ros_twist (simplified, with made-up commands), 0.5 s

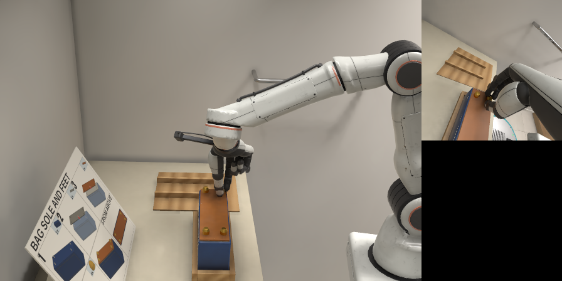R 556 -93 140, 0 0 -100, -6 -100 0, 11, tips 21 50 175, 34 81 177, 8 83 177, -14 58 84, -31 58 76. Base. Camera 431 1059 862, 12 -89 -45, -99 -16 4

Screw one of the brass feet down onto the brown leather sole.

twist: {linear: {x: -0.005, y: -0.001, z: -0.002}, angular: {x: -0.02, y: 0.02, z: 1.56}}
gripper: {position: 0.006}
thumb: {thumb_x: 0.003, thumb_y: 0.013, thumb_z: -0.003}
index: {index_x: -0.003, index_y: -0.008, index_z: -0.002}
middle: {middle_x: 0.002, middle_y: -0.007, middle_z: -0.002}
ring: {ring_x: -0.001, ring_y: -0.002, ring_z: 0.016}
little: {little_x: 0.001, little_y: -0.005, little_z: 0.014}
cmd_vel: {linear: {x: 0.000, y: 0.000}, angular: {z: 0.000}}
